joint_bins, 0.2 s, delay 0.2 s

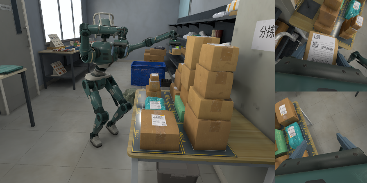R joints 138 23 -114 94 103 -104 117, 471 -180 1103, 29 -49 -82, -86 -51 0, 100. L joints 123 63 -103 52 117 -87 -44, 546 508 1088, 46 -34 -82, -58 -81 1, 85. Torso joints 291. Base. Camera 1578 -1091 1307, -66 67 -34, 71 70 3

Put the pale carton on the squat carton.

129 128 128 129 128 128 129 232 128 129 128 129 128 128 128 183 128 161 110 120
